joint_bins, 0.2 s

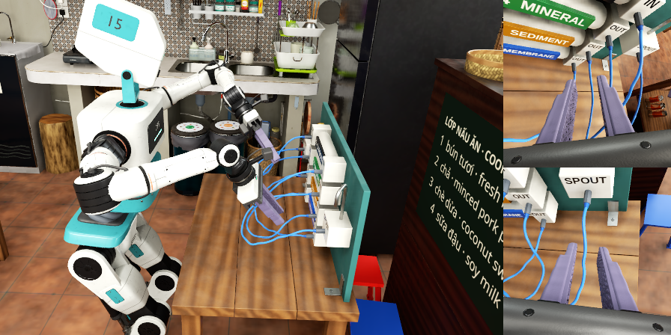R joints 126 71 -114 106 -84 61 -141, 553 -322 253, 56 22 -80, 2 -97 -26, 28. L joints 114 32 -99 110 -106 49 -75, 545 -26 287, 59 -50 -64, 2 -78 63, 28. Torso joints 309. Base. Camera 493 -1317 885, -2 90 -44, 100 4 4

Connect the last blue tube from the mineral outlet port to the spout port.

137 150 133 151 126 144 130 55 138 150 131 160 132 141 132 55 128 128 128 128
